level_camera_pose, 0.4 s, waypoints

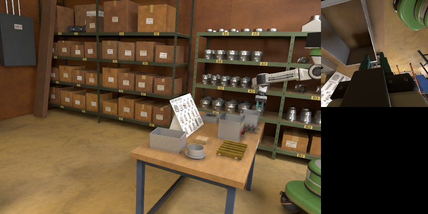R 922 461 2074, -17 93 -33, 88 0 -47, 30. Base. Camera 604, 1 22 97, 100 -4 0
R731615769483593467588500453030 B500500500

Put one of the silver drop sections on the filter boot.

R731636768482593467588500453030
